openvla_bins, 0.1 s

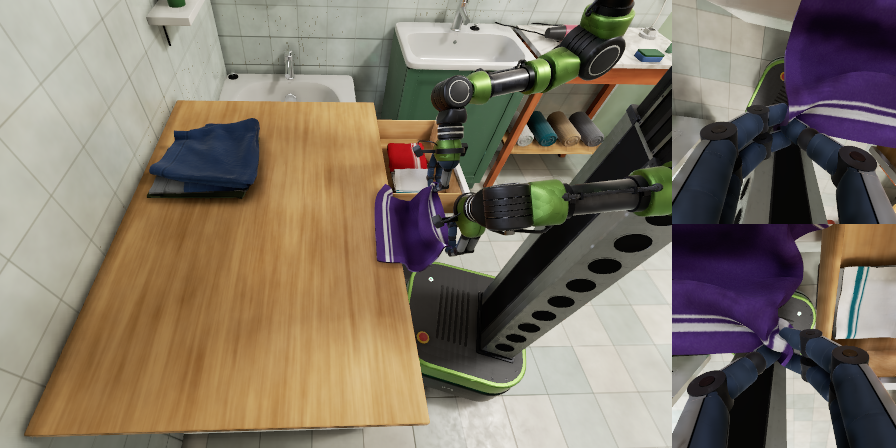R 269 -106 930, -2 63 78, -9 -78 62, 0, tips 0 -10 145, 12 4 146, -12 4 146. L 275 54 804, -3 62 79, -13 -78 61, 0, tips 0 6 144, 12 -3 146, -12 2 144. Base. Camera 1564, 3 -62 -78

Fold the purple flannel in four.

129 126 126 128 128 128 0 128 128 128 128 128 128 128 128 128 128 127 126 128 128 128 0 128 128 128 128 128 128 128 128 128 128 128 128
